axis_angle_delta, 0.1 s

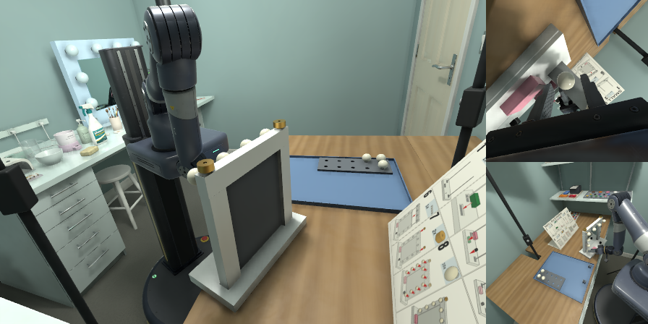R 460 2 70, 84 35 -42, -11 86 50, 44. Base. Camera 843 -413 454, -66 62 -43, 72 68 -12

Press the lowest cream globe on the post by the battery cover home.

position: -1.8 -0.9 1.8; rotation: 0.26 0.93 -0.25 5.9
base: 0.0 0.0 0.0
